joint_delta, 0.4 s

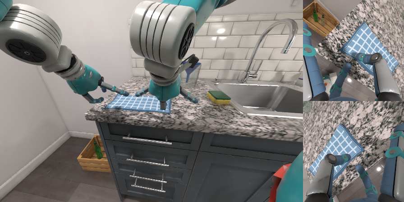R joints 91 50 -105 137 -121 100 159, 365 -271 78, 42 -49 -76, -49 58 -65, 20, tips 0 -17 123, 93 0 112, 0 17 123, -95 0 110. L joints 109 13 -117 81 68 -22 -108, 528 -112 79, 45 -46 -77, 54 -54 64, 20, tips 0 17 123, 96 0 108, 0 -16 123, -96 0 109. Torso joints 512. Camera 150 -55 225, 71 -53 -46, -59 -80 0

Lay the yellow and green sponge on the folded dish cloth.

R481606514527493453513570t500463500i503500497m500537500r498500498 L531542493536541511467546t500523500i501500500m500477500r499500499
